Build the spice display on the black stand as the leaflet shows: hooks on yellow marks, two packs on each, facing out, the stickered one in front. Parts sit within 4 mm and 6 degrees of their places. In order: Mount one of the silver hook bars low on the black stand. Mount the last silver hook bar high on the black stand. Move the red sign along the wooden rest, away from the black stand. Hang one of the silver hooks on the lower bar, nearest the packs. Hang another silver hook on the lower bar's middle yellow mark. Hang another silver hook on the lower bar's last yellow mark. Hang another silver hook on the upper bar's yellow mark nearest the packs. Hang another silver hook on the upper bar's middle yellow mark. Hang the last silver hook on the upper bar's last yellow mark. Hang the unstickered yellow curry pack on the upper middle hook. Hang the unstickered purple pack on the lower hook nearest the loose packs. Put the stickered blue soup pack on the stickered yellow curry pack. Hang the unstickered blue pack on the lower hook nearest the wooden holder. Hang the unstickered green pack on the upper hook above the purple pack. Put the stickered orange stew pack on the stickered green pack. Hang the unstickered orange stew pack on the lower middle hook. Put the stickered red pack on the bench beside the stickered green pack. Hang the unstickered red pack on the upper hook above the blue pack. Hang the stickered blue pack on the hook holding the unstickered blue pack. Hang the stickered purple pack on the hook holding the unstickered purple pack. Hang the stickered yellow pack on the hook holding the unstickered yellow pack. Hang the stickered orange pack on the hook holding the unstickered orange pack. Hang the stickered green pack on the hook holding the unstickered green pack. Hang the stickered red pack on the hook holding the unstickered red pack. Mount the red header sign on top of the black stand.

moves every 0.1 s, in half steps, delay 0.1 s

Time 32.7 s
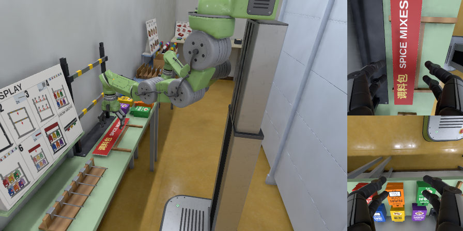C528 R486644594483599502487500401079t518452647i518547647m482547647r482453647e535598527 L424655509500600500599500489084t518550647i518450646m482450647r482550647e483583460

hold
L500520498
L500540498
L499550496
L500550498
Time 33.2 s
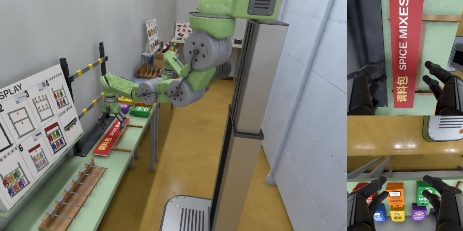C528 R486644594483599502487500401079t518452647i518547647m482547647r482453647e535598527 L424661509500600500599500489084t518550647i518450646m482450647r482550647e482585460

L500542498500502502500
L502530498
L502514498
hold
hold
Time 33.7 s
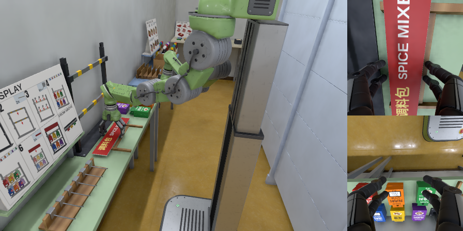C528 R486644594483599502487500401079t518452647i518547647m482547647r482453647e535598527 L424669509500600500599500488084t518550647i518450646m482450647r482550647e481586461

Lt500497500i500503500m500502500r500498500
Lt500491500i500509500m500508500r500492500
L502500498500500500500t500498500i500503500m500502500r500497500
Lt500494500i500511500m500510500r500488500
Lt500487499i500520498m500520498r500479498
Lt500480497i500528495m500528495r500471495
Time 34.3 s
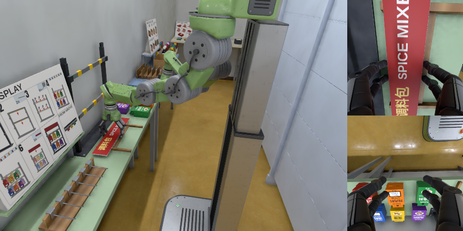C528 R486644594483599502487500401079t518452647i518547647m482547647r482453647e535598527 L424669509500600500599500488071t518544647i518457646m482458647r482544647e480586461

L504496497i500526496r500473496
L514480498m500524496
L528464496
L562472494
L592488492
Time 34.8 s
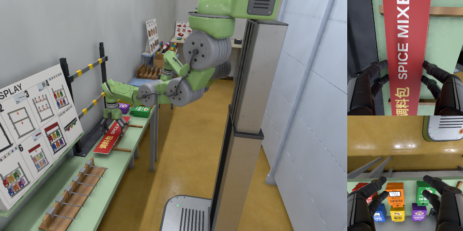C528 R486644594483599502487500401079t518452647i518547647m482547647r482453647e535598527 L428665509500600500599500488069t518543646i518458646m482458647r482543646e487588458

L606500490500502500500
L598506491
L566522495
L530532498
L510522499
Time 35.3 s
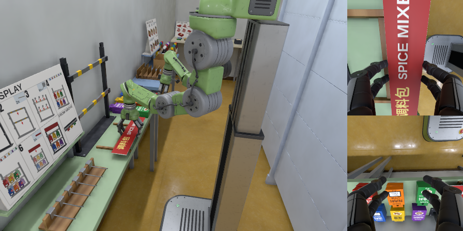C528 R486644594483599502487500401079t518452647i518547647m482547647r482453647e535598528 L449667507499600500599501487069t518543646i518458646m482458647r482543646e501595451

L502506500
L502500498
hold
hold
Lt500483498i500525496r500475497
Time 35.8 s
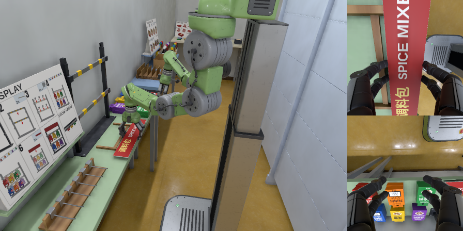C528 R486644594483599502487500401079t518452647i518547647m482547647r482453647e535598527 L450669507500600500599500487069t518543646i518458646m482458647r482543646e501595451

Lt500492499i500513499m500512499r500487499
Lt500499500i500500501m500500501r500499500
Lt500501500i500499500m500499500r500501500
Lt500501500i500499500m500499500r500501500
Lt500502500i500499500m500499500r500502500
Lt500503500i500498500m500498500r500503500
Lt500506500i500494500m500494500r500506500
Lt500504500i500495500r500504500
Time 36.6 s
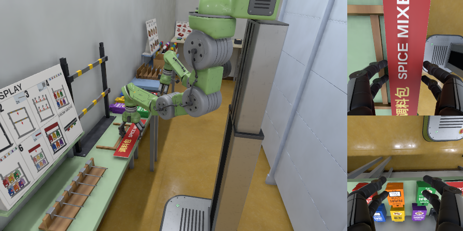C528 R486644594483599502487500401079t518452647i518547647m482547647r482453647e535598527 L450669507500600500599500487077t518547646i518454647m482454647r482547646e501595451

Lm500496499
hold
L502486498
L501464496500502500500
L497446480502508502500
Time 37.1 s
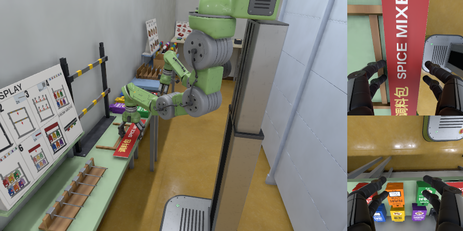C528 R486644594483599502487500401079t518452647i518547647m482547647r482453647e535598527 L450666507499600500599500487084t518550646i518450647m482450646r482550646e502594450

L490442453504520503500
L485446431504530503500
L483450420505536505500
L483452416507538505500
L480454414507538505500
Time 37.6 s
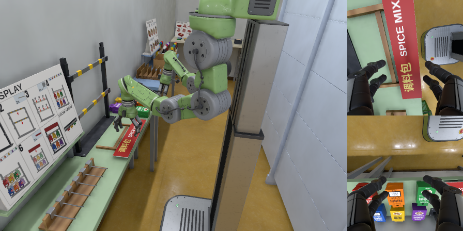C528 R486644594483599502487500401079t518452647i518547647m482547647r482453647e535598527 L446653493496600505593506465084t518550646i518450647m482450646r482550646e508595438

L480460412505538505500t500493500i500505500m500506500r500494500
L480466408505538505500t500487500i500511500m500512500r500489500
L479470402505538505500t500488500i500511500m500513500r500488500
L478474398505538505500i500512500m500512500r500488500
L478482394505536505500t500496500i500505500m500505500r500495500
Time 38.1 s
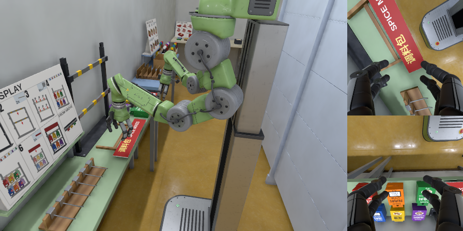C528 R486644594483599502487500401079t518452647i518547647m482547647r482453647e535598528 L441643469494599513575513435062t518538647i518460647m482461646r482539647e514595428

L478486394507534505500t500496500i500505500m500505500r500495500
L478492394505534505500t500497500i500504500m500504500r500496500
L478496392505534505500t500492499i500514498m500513498r500487498
L478496394505532505500t500498500i500503500m500502500r500497500
L478496394505532505500t500501500i500499500m500498500r500502500
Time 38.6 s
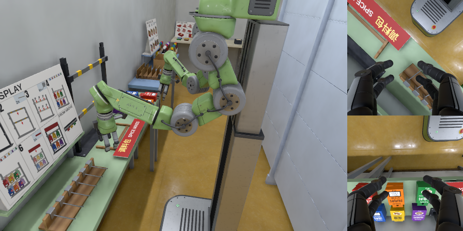C528 R486644594483599502487500401079t518452647i518547647m482547647r482453647e535598528 L434641441495597522550521416043t518531646i518471646m482472646r482528646e512595423

L478498394505532505500
L478496394503532506500i500497500
L480496394503532506500
L480496396505532505500
L478496396505532505500
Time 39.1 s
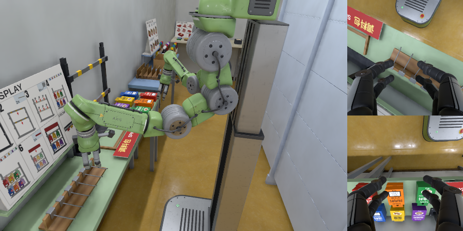C528 R486644594483599502487500401079t518452647i518547647m482547647r482453647e535598528 L428640413498596528522528407050t518533646i518467647m482467646r482533646e501593415

L478496396505532505500
L478496396503532506500
L479496400503530506500
L483496416503526504500
L488496437501520504500
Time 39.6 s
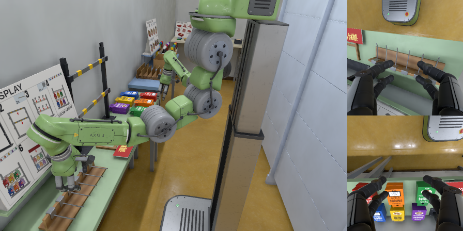C528 R486644593483599502487500401079t518452647i518547647m482547647r482453647e535598528 L422639386502594534493534406050t518533646i518467647m482467646r482533646e487588400

L493498465501512504500
L498498486
L500496500498500500500
hold
L502498502
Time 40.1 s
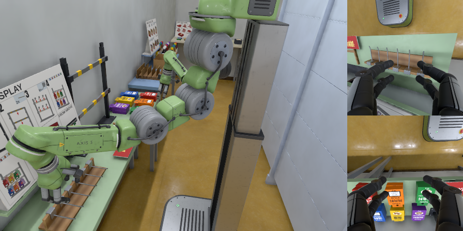C528 R486644593483599502487500401079t518452647i518547647m482547647r482453647e535598527 L421639379504594534485534407050t518533646i518467647m482467646r482533646e484586397

Lt500502501i500498501m500498501r500502501
L502500500t500511503i500488503m500488503r500512503
Lt500524503i500474503m500473503r500522503
Lt500534500i500469500m500469501r500534500
Lt500529497i500471497m500471497r500530497
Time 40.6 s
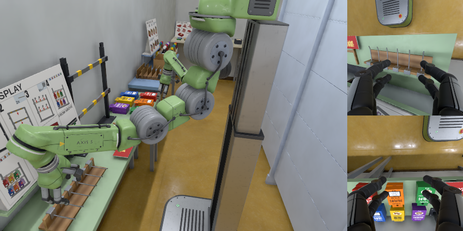C528 R486644593483599502487500401079t518452647i518547647m482547647r482453647e535598527 L421639379504594534485534407085t518551650i518450650m482449650r482548650e484587397

Li500481497m500482497r500520497
hold
Li500497499
Lt500501500
hold
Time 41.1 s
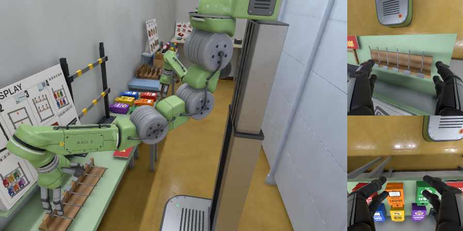C528 R486644593483599502487500401079t518452647i518547647m482547647r482453647e535598527 L421639379504594534485534407126t518574646i518426647m482426647r482574647e484587397

L501504494t500490500i500505500m500506500r500494500
L500514482t500487500i500511500m500511500r500489500
L496528468t500489500i500511500m500511500r500489500
L492544459t500492499i500510499m500511499r500490499
L491554461t500494500i500510500m500511500r500489500
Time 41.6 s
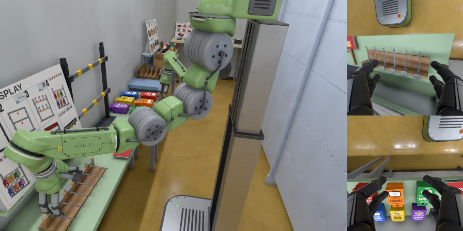C528 R486644594483599502487500401079t518452647i518547647m482547647r482453647e535598527 L420644375504594534485535407108t518561647i518438647m482437647r482563647e482588394

L490558469t500495500i500511500m500511500r500489500
L489552481t500495500i500512500m500512500r500488500
L493540493t500494500i500511499m500511498r500489499
L496524501t500493500i500511494m500511494r500489494
Lt500492500i500512488m500512487r500488488
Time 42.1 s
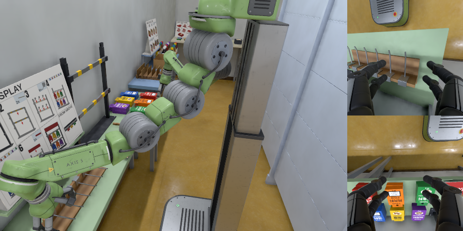C528 R486644593483599502487500401079t518452647i518547647m482547647r482453647e535598527 L417657369504594535485535407082t518552647i518454646m482455646r482546646e478589390

Lt500492498i500513485m500512486r500487485
Lt500491494i500511489m500511490r500489489
Lt500491491i500511495m500511496r500489495
Lt500490488i500510499m500510499r500490499
Lt500489490i500512500m500512500r500488500
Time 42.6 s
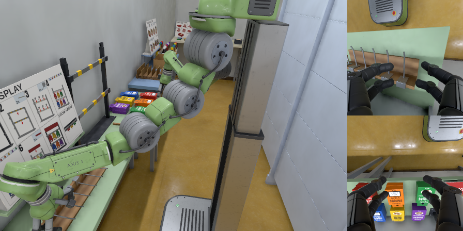C528 R486644593483599502487500401079t518452647i518547647m482547647r482453647e535598527 L417658369504594534485534407049t518538639i518473631m482473631r482527631e478589390

L503498504t500491494i500505500m500506500r500495500
Lt500493497i500505500m500506500r500495500
Lt500493499i500504500r500496500
Lt500491500
Lt500494500
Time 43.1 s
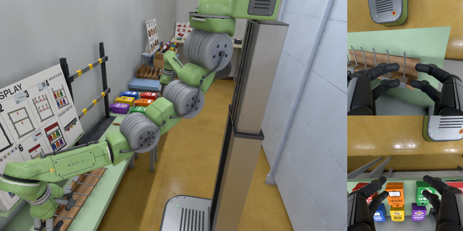C528 R486644593483599502487500401079t518452647i518547647m482547647r482453647e535598527 L417658369504594534485534407025t518524631i518483631m482483631r482517631e478590391

Lt500495500
L502500502t500498499m500501499
L505512507t500498498i500504498m500504498r500496498
L506526511500502500500t500498500i500500499m500501500r500500499
L506532513i500499500r500501500
